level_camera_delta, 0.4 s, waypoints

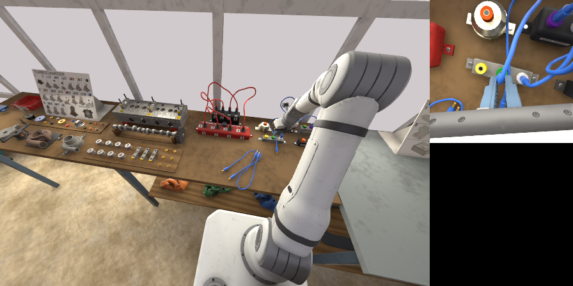R 354 592 570, -5 96 26, 99 1 15, 11. Base. Head 10 50. Camera 672, 0 77 64, 100 0 0

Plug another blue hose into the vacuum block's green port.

R500503501500500500489 B500500500 E500500
